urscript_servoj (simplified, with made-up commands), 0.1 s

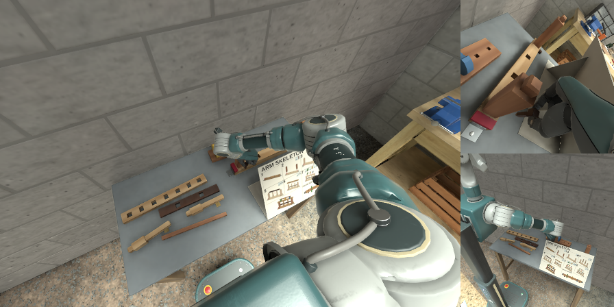R joints 54 43 -92 83 44 -93 140, 471 -297 143, -10 0 -100, 0 -100 0, 2, tips 15 34 124, 16 59 126, 7 44 63, -10 42 56, -22 41 51. Torso joints 897. Base. Head -27 56. Camera 118 -37 866, 50 -25 -83, -45 -89 0
servoj([0.9370, 0.7455, -1.6040, 1.4472, 0.7637, -1.6258, 2.4478])
rq_move(248)
set_thumb([0.015, 0.034, 0.124])
set_index([0.016, 0.059, 0.126])
set_middle([0.007, 0.044, 0.063])
set_ring([-0.010, 0.042, 0.056])
set_little([-0.022, 0.041, 0.051])
set_torso([0.897])
set_base([0.000, 0.000, 0.0000])
set_head([-0.4702, 0.9766])

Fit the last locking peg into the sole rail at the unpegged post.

servoj([0.8605, 0.7066, -1.6109, 1.3701, 0.6697, -1.5173, 2.5199])
rq_move(255)
set_thumb([0.017, 0.052, 0.118])
set_index([0.019, 0.041, 0.119])
set_ring([-0.010, 0.042, 0.057])
set_little([-0.021, 0.041, 0.052])
